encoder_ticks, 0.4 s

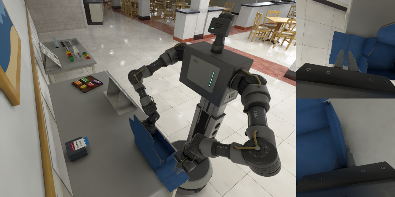R joints 69 13 -120 96 -54 -41 -9, 453 -115 799, 30 -1 -95, -2 -100 0, 9. L joints 81 42 -118 114 -46 -32 -27, 467 249 894, 28 -11 -95, -2 -99 11, 13. Torso joints 859. Base. Camera 866 530 1764, -44 -66 -62, -84 54 3
2834,2194,683,3138,1430,1586,1948,9,2965,2523,703,3349,1520,1681,1738,13,859,0,0,2048

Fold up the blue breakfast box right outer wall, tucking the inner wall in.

2819,2192,668,3135,1456,1541,1940,7,2948,2565,672,3270,1512,1729,1642,16,858,0,0,2048
